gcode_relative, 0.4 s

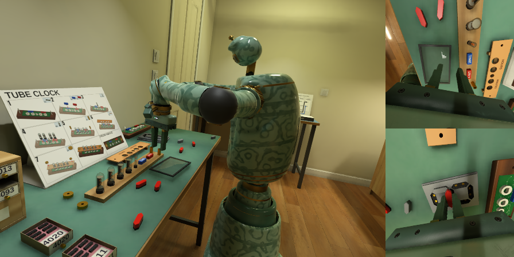R 556 41 56, 0 2 -100, 99 15 0, 13. L 383 366 99, 1 -2 -100, 95 -33 2, 34. Base. Camera 73 1064 365, 25 -94 -24, -95 -28 11

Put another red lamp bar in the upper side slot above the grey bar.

T1 G91 G1 X0.0 Y0.0 Z0.0 A0.0 B0.0 C0.0 S7.9
T2 G91 G1 X-41.8 Y86.1 Z-10.1 A-0.1 B0.2 C16.6 S33.8
